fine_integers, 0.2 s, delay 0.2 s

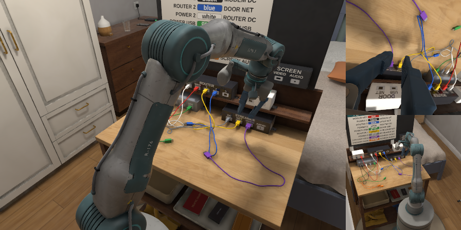R 590 -194 161, 10 19 -98, 15 97 21, 27. Base. Camera -169 -275 645, 74 37 -56, 41 -91 -5
59016,-19405,16102,2465,30269,3097,2664,0,0,0

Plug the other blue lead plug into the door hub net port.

55904,-18677,16814,2428,30388,2948,2664,12,2,4
